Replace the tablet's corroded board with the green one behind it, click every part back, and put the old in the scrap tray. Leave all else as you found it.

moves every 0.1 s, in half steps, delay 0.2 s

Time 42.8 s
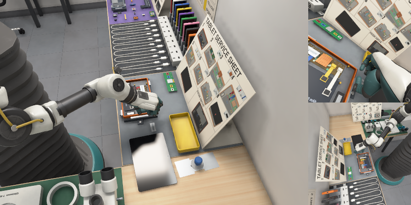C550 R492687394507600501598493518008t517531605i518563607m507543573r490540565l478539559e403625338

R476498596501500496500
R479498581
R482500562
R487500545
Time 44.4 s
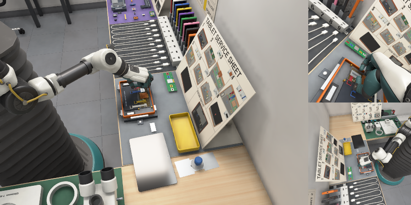C550 R484687426510599502598490518008t517531606i518564608m507543574r490540566l479539559e394634369

R499524501500500497500
R497520500
R497510500
hold
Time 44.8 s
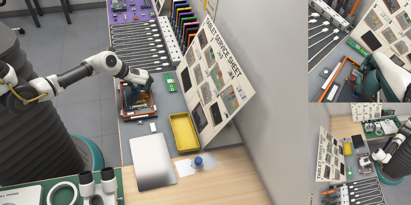C550 R484691426510599502598490518008t517531606i518564608m507543574r490540566l479539559e394634370

Rt500504501i500495500
hold
Ri500494500
Rt501500499i501497498
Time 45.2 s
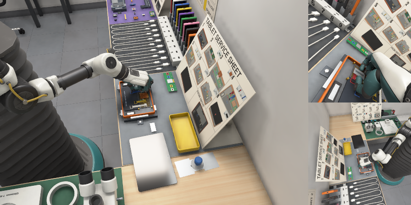C550 R484692426511599502598489518007t517531606i518563608m507543574r490540566l479539559e394634370

R499502501t501505497i501494496m500500498r500500498l500500499
Rt501509495i502490494m500500497r500500497l500500497
Rt501511494i502489494m500500497
R497498500500500503500m500500497r500500497
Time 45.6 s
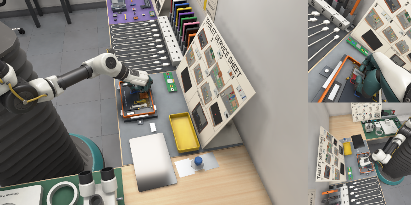C550 R484692426511599502598489518005t517532606i518561608m507543574r490540566l479539559e394634370

R497496500499500504500t501512494m500500497r500500497l501500498
R499494501499500504500m500500497l501501498
R500492503499500504500m500500497r500500497l501501498
R500494500498500506500m500500497l500500498
